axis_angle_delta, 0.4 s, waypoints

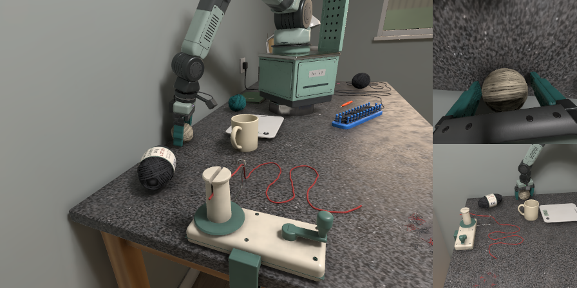R 527 120 775, 15 -15 -98, 50 86 -5, 94. Camera 682 865 1069, -31 -86 -41, -93 37 -5

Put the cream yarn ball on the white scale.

position: 0.0 0.0 0.0; gripper: 5.0
